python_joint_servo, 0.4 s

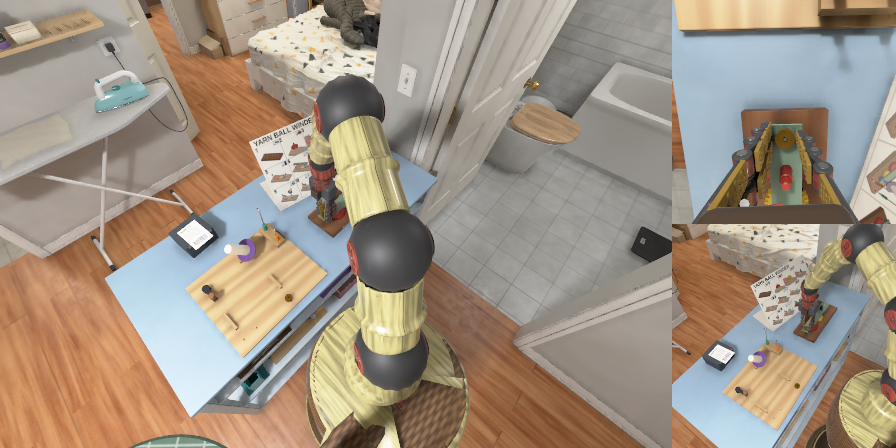R joints 29 25 37 85 0 33 -125, 532 -276 84, -1 0 -100, 99 10 -1, 31. Torso joints 347. Base. Camera 30 139 967, 41 -38 -83, -68 -73 0
arm.servo_j([0.505, 0.436, 0.644, 1.492, 0.000, 0.572, -2.176])
arm.gripper.move(0.031)
torso.move(0.347)
base.move(0.000, 0.000, 0.000)

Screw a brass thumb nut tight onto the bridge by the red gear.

arm.servo_j([0.505, 0.438, 0.643, 1.488, 0.002, 0.576, -2.884])
arm.gripper.move(0.022)
